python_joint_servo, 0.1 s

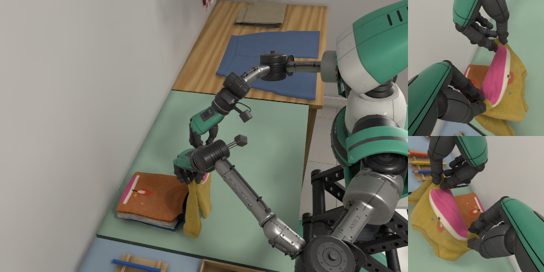R joints 84 17 -65 101 51 -84 41, 512 80 246, 6 0 -100, 84 54 5, 2, tips 13 38 125, 22 54 126, 4 55 127, -13 47 121, -27 49 110. L joints 90 67 -71 111 91 -63 -2, 514 195 241, 4 -1 -100, -71 71 -4, 0, tips 15 -36 125, 20 -51 126, 5 -51 125, -13 -47 122, -28 -49 109. Torso joints 234. Base. Camera 311 877 1067, 18 -71 -68, -98 -19 -6
right.servo_j([1.463, 0.303, -1.131, 1.759, 0.897, -1.470, 0.715])
right.gripper.move(0.002)
right.move_thumb(0.013, 0.038, 0.125)
right.move_index(0.022, 0.054, 0.126)
right.move_middle(0.004, 0.055, 0.127)
right.move_ring(-0.013, 0.047, 0.121)
right.move_little(-0.027, 0.049, 0.110)
left.servo_j([1.572, 1.167, -1.236, 1.931, 1.593, -1.105, -0.037])
left.gripper.move(0.000)
left.move_thumb(0.015, -0.036, 0.125)
left.move_index(0.020, -0.051, 0.126)
left.move_middle(0.005, -0.051, 0.125)
left.move_ring(-0.013, -0.047, 0.122)
left.move_little(-0.028, -0.049, 0.109)
torso.move(0.234)
base.move(0.000, 0.000, 0.000)

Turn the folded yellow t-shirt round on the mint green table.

right.servo_j([1.450, 0.370, -1.103, 1.826, 0.923, -1.485, 0.701])
right.gripper.move(0.000)
right.move_thumb(0.019, 0.072, 0.110)
right.move_index(0.019, 0.034, 0.118)
right.move_middle(0.005, 0.042, 0.120)
left.servo_j([1.587, 1.130, -1.237, 1.969, 1.544, -1.125, 0.056])
left.move_thumb(0.018, -0.070, 0.110)
left.move_index(0.019, -0.032, 0.118)
left.move_middle(0.005, -0.043, 0.121)
